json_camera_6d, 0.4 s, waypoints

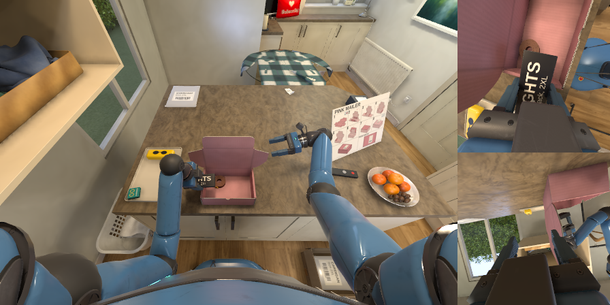R 215 -25 800, -94 21 27, 0 78 -62, 70. L -130 127 730, 24 39 89, 5 91 -41, 57. Base. Head 0 52. Camera 1686, 0 -62 -78
{"right": {"position": [0.215, -0.025, 0.800], "rotation": [0.346, 0.584, 0.734, -0.004, 0.784, -0.621], "gripper": 0.070}, "left": {"position": [-0.130, 0.127, 0.730], "rotation": [0.970, -0.144, -0.199, 0.051, 0.911, -0.409], "gripper": 0.057}, "base": [0.000, 0.000, 0.000], "head": [0.001, 0.900]}

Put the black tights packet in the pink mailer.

{"right": {"position": [0.215, -0.025, 0.800], "rotation": [0.346, 0.584, 0.734, -0.005, 0.783, -0.621], "gripper": 0.070}, "left": {"position": [-0.032, 0.135, 0.726], "rotation": [0.962, -0.158, -0.222, 0.034, 0.879, -0.476], "gripper": 0.048}, "base": [0.000, 0.000, 0.000], "head": [0.000, 0.900]}
